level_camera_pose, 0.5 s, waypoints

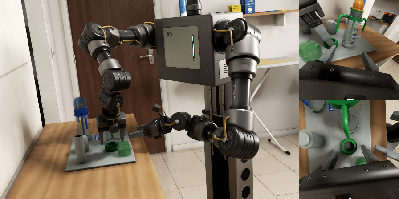R -193 457 1279, -13 90 42, 95 0 30, 73. L -99 454 1340, -90 26 34, 35 0 94, 80. Camera 517, -2 23 97, 100 9 0
R452614570487590542595500530073 L475614585410526534535500594080

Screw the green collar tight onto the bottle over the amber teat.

R450623574487590542595500530067 L475614585410526534535500594079
